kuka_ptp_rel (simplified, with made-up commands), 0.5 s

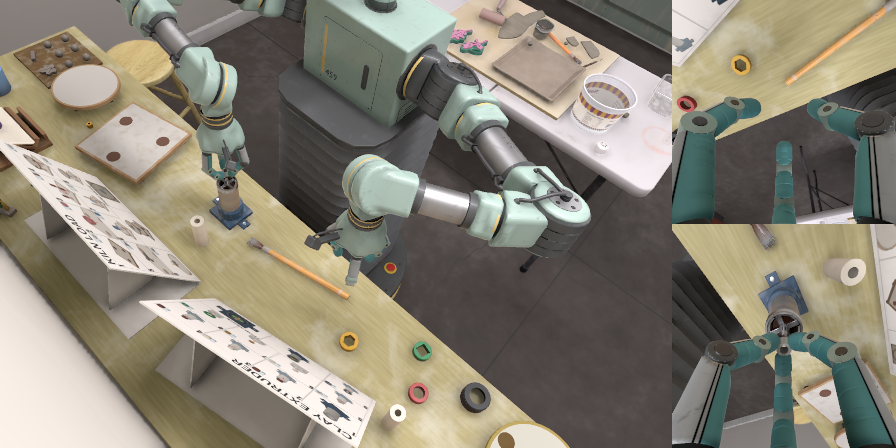R joints 110 22 -105 114 -103 91 -63, 417 -55 163, 0 0 -100, 55 -83 -1, 10, tips 0 -13 146, 11 7 147, -12 6 146. L joints 109 62 -98 122 -115 114 -63, 400 300 194, 0 0 -100, 8 -100 0, 52, tips 0 34 147, 29 -17 147, -30 -17 147. Torso joints 366. Base. Camera 807 523 989, -46 -32 -83, -68 73 10

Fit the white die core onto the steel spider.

R: PTP_REL {A1 -2.08, A2 -0.13, A3 -1.16, A4 0.53, A5 -2.09, A6 -1.60, A7 1.63}
R: GRIP(0.0)
L: PTP_REL {A1 0.01, A2 0.02, A3 0.01, A4 0.05, A5 0.00, A6 0.01, A7 0.03}
L: GRIP(52.0)
